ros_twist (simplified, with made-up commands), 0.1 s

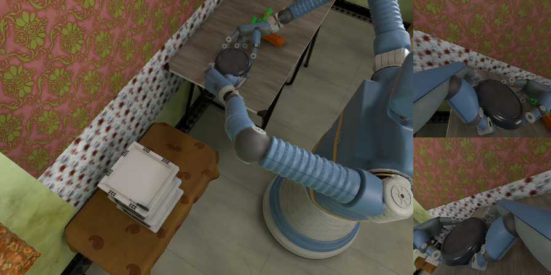R 677 -416 406, 14 82 -56, 99 -15 2, 118, tips 26 -1 199, 41 157 200, 11 128 199, -18 67 97. L 699 -279 403, -10 -82 -57, -99 13 -2, 123, tips 25 5 198, 41 -157 200, 10 -129 200, -19 -69 90. Camera 460 731 1587, 15 -46 -87, -94 -33 1

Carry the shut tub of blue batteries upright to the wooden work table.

right_twist: {linear: {x: 0.001, y: 0.002, z: -0.003}, angular: {x: 0.00, y: 0.00, z: 0.00}}
right_gripper: {position: 0.115}
right_thumb: {thumb_x: 0.000, thumb_y: 0.000, thumb_z: 0.000}
right_index: {index_x: 0.000, index_y: 0.000, index_z: 0.000}
right_middle: {middle_x: 0.000, middle_y: 0.000, middle_z: 0.000}
right_ring: {ring_x: 0.000, ring_y: 0.000, ring_z: 0.000}
left_twist: {linear: {x: -0.001, y: -0.003, z: -0.003}, angular: {x: 0.00, y: 0.00, z: 0.00}}
left_gripper: {position: 0.107}
left_thumb: {thumb_x: 0.016, thumb_y: 0.001, thumb_z: 0.005}
left_index: {index_x: 0.000, index_y: 0.000, index_z: 0.000}
left_middle: {middle_x: 0.005, middle_y: 0.011, middle_z: -0.006}
left_ring: {ring_x: 0.000, ring_y: 0.000, ring_z: 0.000}
